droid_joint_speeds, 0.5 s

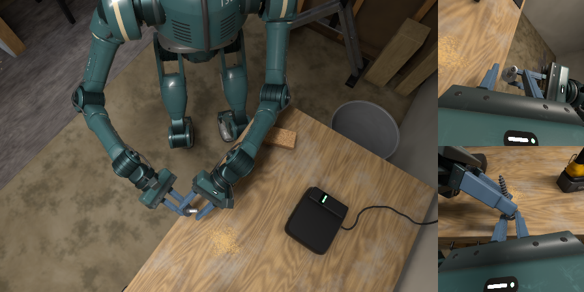R joints 24 34 -27 99 -118 49 -34, 564 -142 85, 60 62 -51, 77 -62 16, 18. L joints 41 -3 -35 75 -135 60 11, 579 -117 107, 38 -72 -58, -53 -68 50, 50. Torso joints 287. Camera 739 -71 954, -38 7 -92, 17 99 1

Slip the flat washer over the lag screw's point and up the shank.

[0.05, -0.01, -0.04, -0.02, -0.06, 0.03, -0.04, 1.00, -0.16, 0.31, 0.14, 0.73, 0.07, 0.41, 0.23, 0.55, 0.001]
